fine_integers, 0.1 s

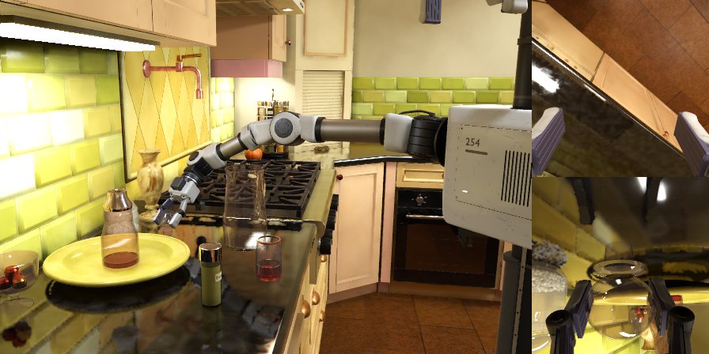R 627 -699 46, 66 35 -66, -47 88 0, 52. L 564 247 515, 0 0 -100, 0 100 0, 96. Camera 1026 627 451, -47 -86 -20, -88 48 0
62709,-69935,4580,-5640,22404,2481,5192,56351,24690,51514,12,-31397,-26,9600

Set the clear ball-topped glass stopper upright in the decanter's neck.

62699,-69936,4532,-5642,22411,2486,3789,56356,24661,51517,11,-31408,-14,9600
